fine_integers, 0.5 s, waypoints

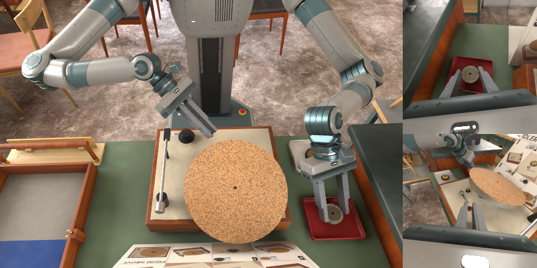R 553 -21 908, 48 67 -57, 81 -58 0, 13. L 771 304 819, 61 20 -77, 32 -95 0, 52. Base. Camera 1012 -30 1514, -60 -2 -80, 1 100 -4
55295,-2051,90759,-21930,-11208,-11389,1295,77067,30426,81932,-28193,-4565,-10189,5219,0,0,0

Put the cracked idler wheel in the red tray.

55290,-2065,90769,-21934,-11215,-11390,0,77093,30451,80227,-28189,-4565,-10209,4245,-5,-1,-4
